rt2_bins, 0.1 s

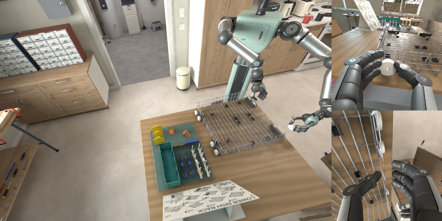R 449 225 122, -5 33 -94, -70 66 27, 21, tips 0 -20 145, 23 19 147, 0 19 147, -23 18 146. L 599 488 106, 75 -63 -19, -65 -76 -1, 24, tips 0 24 145, 23 -14 146, 0 -18 146, -23 -19 147. Base. Camera 1528 144 1014, -51 -42 -75, -55 83 -10

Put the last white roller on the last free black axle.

0 128 128 123 128 128 128 211 128 128 128 128 128 128 128 128 128 128 128 128 128 128 128 128 128 128 236 128 129 128 128 128 128 128 128 128 128 127 128 128 128 128
